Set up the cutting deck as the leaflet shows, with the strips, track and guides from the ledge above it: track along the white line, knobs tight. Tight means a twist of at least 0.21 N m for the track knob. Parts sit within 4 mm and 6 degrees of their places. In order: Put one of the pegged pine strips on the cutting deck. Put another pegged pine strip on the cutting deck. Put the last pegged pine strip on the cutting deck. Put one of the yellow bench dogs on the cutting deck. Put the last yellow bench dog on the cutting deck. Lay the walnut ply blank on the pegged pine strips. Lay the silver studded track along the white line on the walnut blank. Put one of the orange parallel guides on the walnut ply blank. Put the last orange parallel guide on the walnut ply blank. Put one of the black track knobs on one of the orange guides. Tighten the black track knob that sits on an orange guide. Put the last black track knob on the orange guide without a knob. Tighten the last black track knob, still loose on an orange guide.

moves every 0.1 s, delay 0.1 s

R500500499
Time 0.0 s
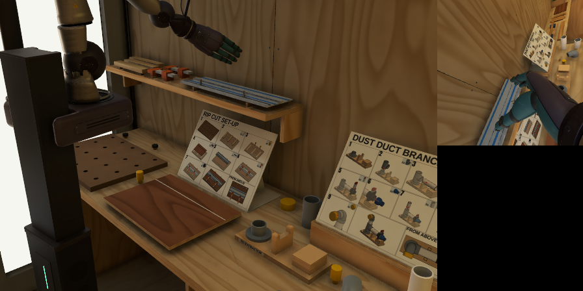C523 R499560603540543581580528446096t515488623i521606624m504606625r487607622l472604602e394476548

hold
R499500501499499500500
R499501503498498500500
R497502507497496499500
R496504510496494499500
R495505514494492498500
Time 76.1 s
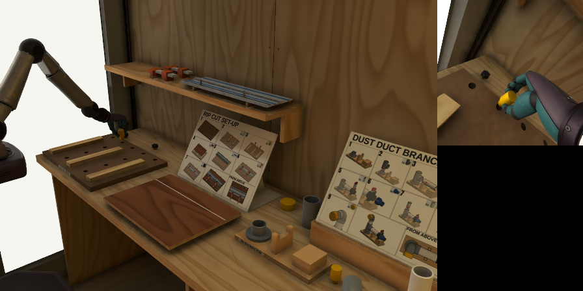C523 R375689752519596523561471574024t515526624i523565625m506565625r490543556l478542551e310578684

hold
hold
R501499498
hold
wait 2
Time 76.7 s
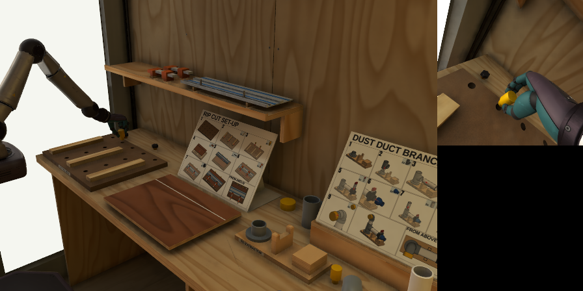C523 R375689752519596523561471574024t514526624i523565625m506565625r490543556l478542551e310578684

hold
R501503498497500502500
R502508498495500504500
R502510498495500504500
R501510499
R501509498
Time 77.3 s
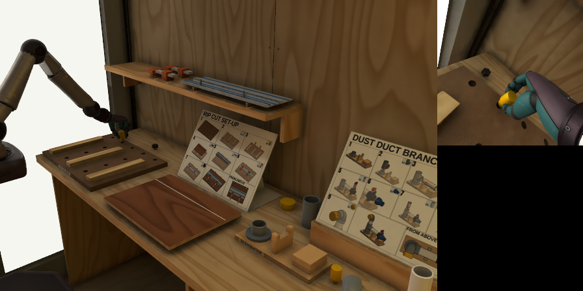C523 R376692751515597518562476575024t514526624i523565625m506565625r490543556l478542551e313579683

R500509499499500501500
R500510499
R500511499t501511497i500496499m500494498
Rt500504499i500499499m500498499
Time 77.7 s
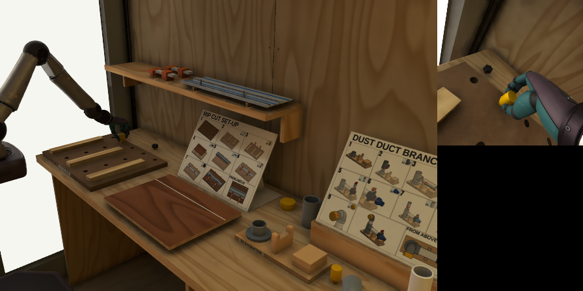C523 R376695751514597517562478575024t514526624i523565625m506565625r490543556l478542551e314580685

R500504499t500499500i500501500m500501500
Rt500497500i500503500m500503500
Rt500495500i500505500m500505500
Rt500487499i500514500m500514499r500498504l500499504
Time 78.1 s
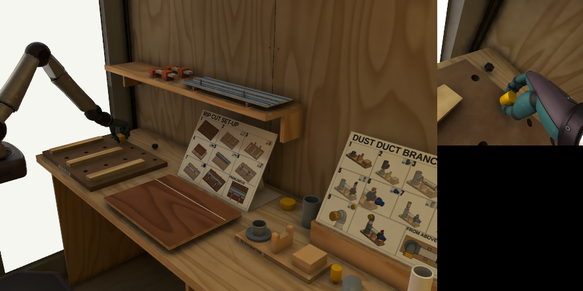C523 R376696751514597517562478575027t515524625i523567625m506567626r490543556l478542551e315581685

Rt500490500i500511501m500512500r500499504l500499503
Rt500494500i500507500m501508500r500498507l501498506
Rr500500504l500500503
Rr500500504l500500503
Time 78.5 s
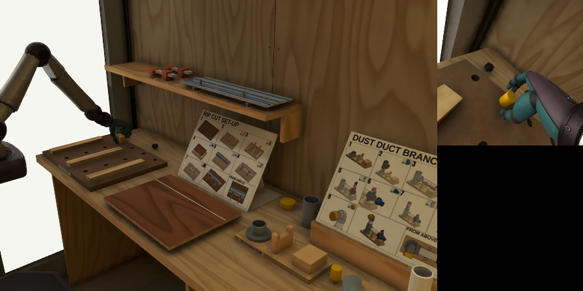C523 R376696752514597517562478575050t514514624i523579626m506580625r490541560l478540554e315581685

Rt501500500r500500502l500500502
Rr500500502
Rt501501500
Rr500499501l501500501
Rr500499501
hold
Rr500500501l500499501
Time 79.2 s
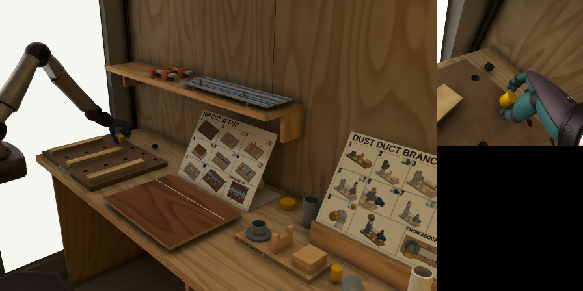C523 R376696751514597517562478575050t515514624i524579625m507580625r490540566l479539559e315581685

R499498499
R499488499
R499477499501500499500
R499468498
R499463496t500499500i500502500
R497460487501501499500
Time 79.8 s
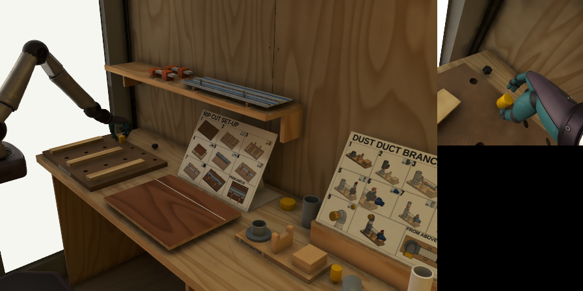C523 R375690751515597518562477575050t515515624i524579625m507580625r490540566l479539560e312577681

R494456476502503499500i500501500
R491454463502504498500
R488453454503505498500
R487455448503505497500
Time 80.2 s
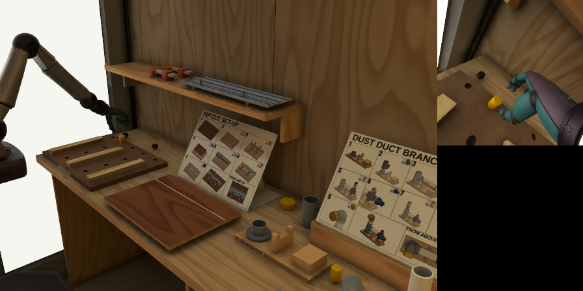C523 R374678746517597519563475573051t515514624i524580625m507580625r490540566l479539560e308570673

R486457445503506497500
R485460443503506497500
R484464441503506497500
R484467439503507497500
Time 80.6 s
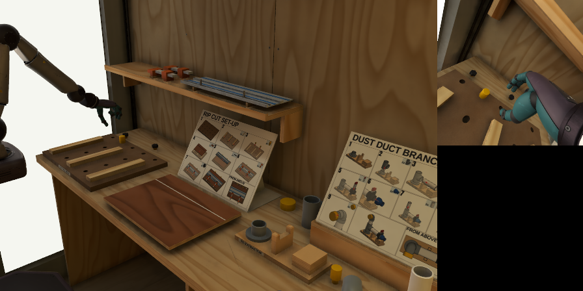C523 R370665730521595521567470568051t515514624i524580625m507580625r490540566l479539560e296560658

R485472440503507497500
R488480455
hold
hold
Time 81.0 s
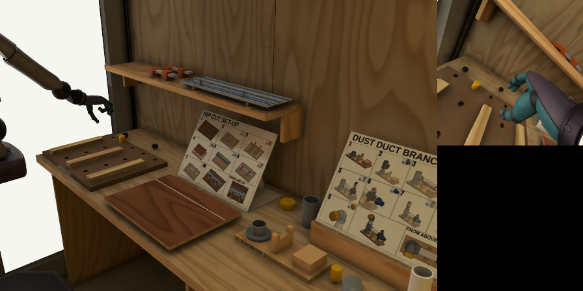C523 R365655712526594523570465562051t515514624i524580625m507580625r490540566l479539560e284555642

hold
hold
hold
hold
B500496500
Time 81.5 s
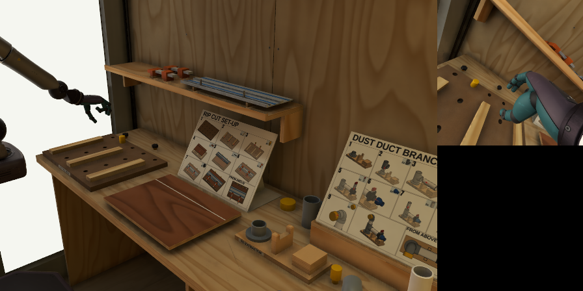C523 R364654710526594522571465562051t515514624i524580625m507580625r490540566l479539560e283555639

B500490500
B500482500
B500474500
B500467500
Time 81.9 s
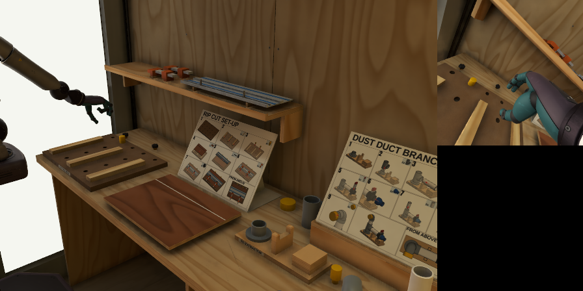C523 R367654706526594522571465562051t515514624i524580625m507580625r490540566l479539560e285555636

B500460500
B500454500
B500448500
B500443500
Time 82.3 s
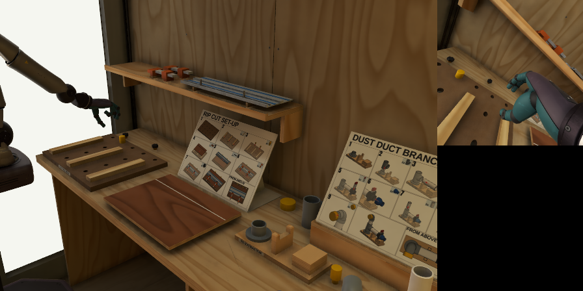C523 R381654691526594522571465562051t515514624i524580625m507580625r490540566l479539560e299555620

B501438500
B501434500
B500431500
B500428500
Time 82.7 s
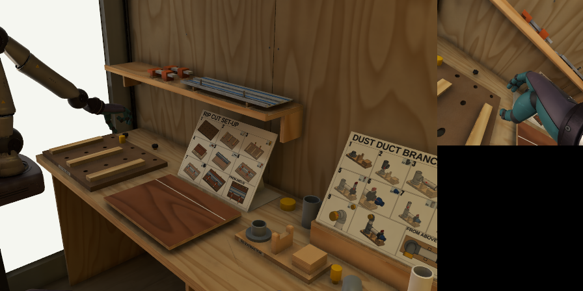C523 R396654673526594522571466562051t515514624i524580625m507580625r490540566l479539560e312555606

B500426500
B500425500
B500424500
B500425500
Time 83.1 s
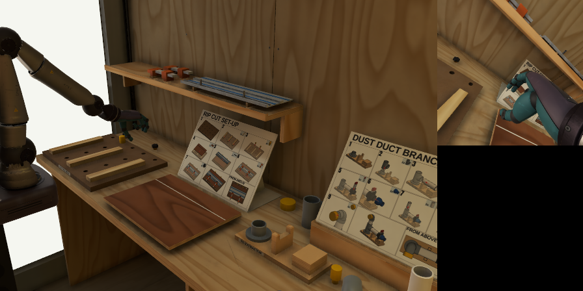C523 R416654650526594522571465562051t515514624i524580625m507580625r490540566l479539560e332555583

B500426500
B500428499
B501431500
B501435500
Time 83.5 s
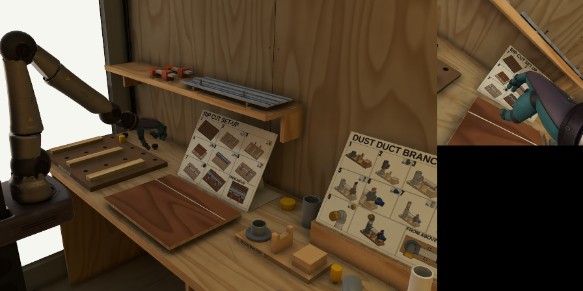C523 R437654627526594522571465562051t515514624i524580625m507580625r490540566l479539560e353555559

B500439500
B500443500
B500448500
B500455500
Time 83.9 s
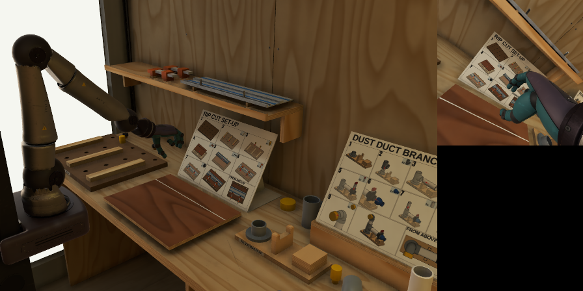C523 R455654606526594522571465562051t515514624i524580625m507580625r490540566l479539560e373555536

B500462500
B500468500
B500475500
B500483500
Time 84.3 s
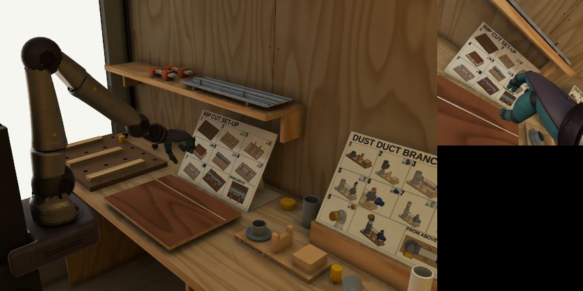C523 R464654597526594522571465562051t515514624i524580625m507580625r490540566l479539560e381555527

B500490500
hold
hold
hold
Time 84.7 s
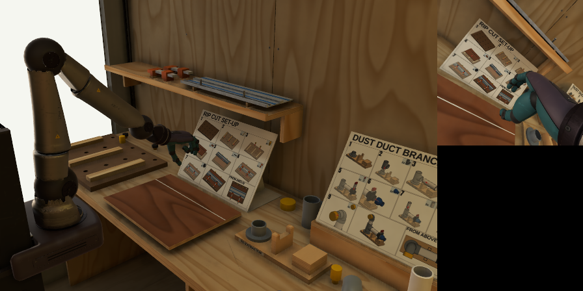C523 R466654594526594522571465562051t515514624i524580625m507580625r490540566l479539560e384555523

R515502483500502500500
R530504465501504499500
R544507450501506499500
R547508445501506499500
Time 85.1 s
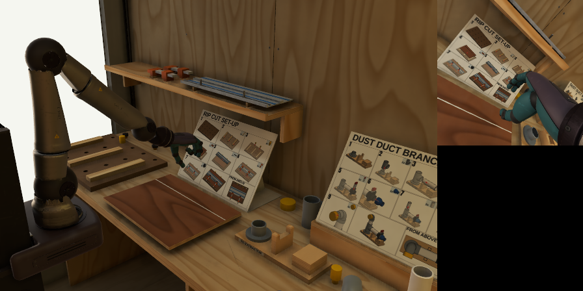C523 R473655586528594522572465559051t515514624i524580625m507580625r490540566l479539560e386555524

R549508443501506500500
R549508443500506500500
R549507443500506499500
R549507443500506499500
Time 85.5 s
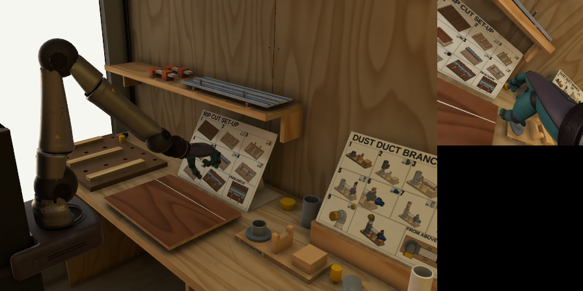C523 R486658571529593521575464555051t515514624i524580625m507580625r490540566l479539560e392556527

R549507442501507499500
R549507442501507499500
R549508442501507499500
R549508443500506499500
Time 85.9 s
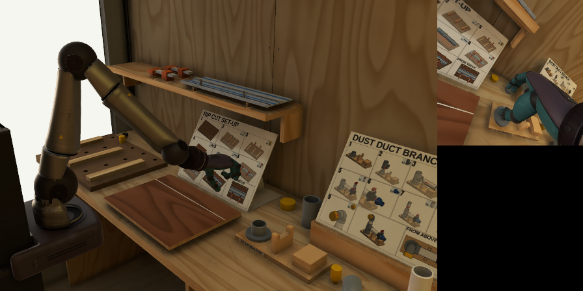C523 R502660553532593519579463549051t515514624i524580625m507580625r490540566l479539560e403558529

R549508443500506499500
R549507444500506499500e544519500
R548507443501507499500e544521498
R548507443501507498500
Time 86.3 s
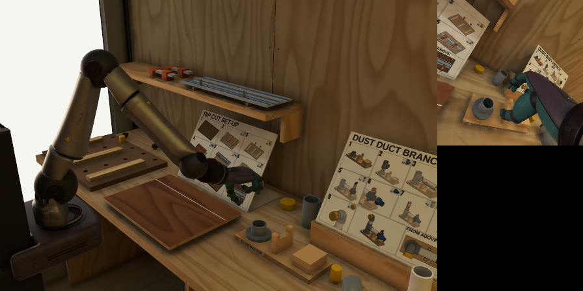C523 R519663533534593517582462543051t515514624i524580625m507580625r490540566l479539560e420565529

R548507443501507498500
R548507443500506498500
R549507444500506499500
R549507444501507499500
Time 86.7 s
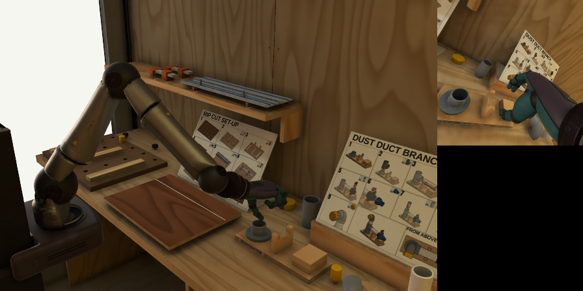C523 R533665517536592516584461538051t515514624i524580625m507580625r490540566l479539560e431571526

R549508444501507499500
R549509445501507498500
R550514451500506498500
R552520459500505498500
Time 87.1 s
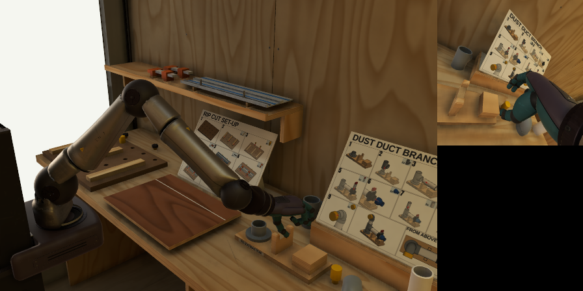C523 R548668499537592514586460532051t515514624i524580625m507580625r490540566l479539560e443581520

R551528474500504499500
R550535488500503499500
R547540502
R543541509
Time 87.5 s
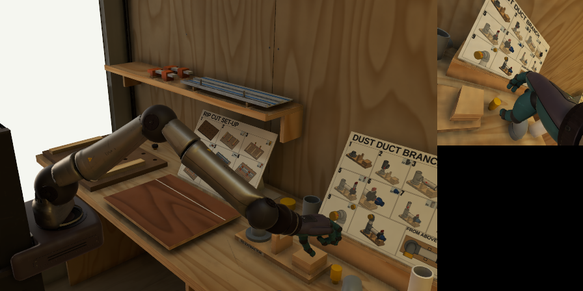C523 R565677490538592512587460528051t515514624i524580625m507580625r490540566l479539560e455596514

R530530510
R516517507
hold
hold
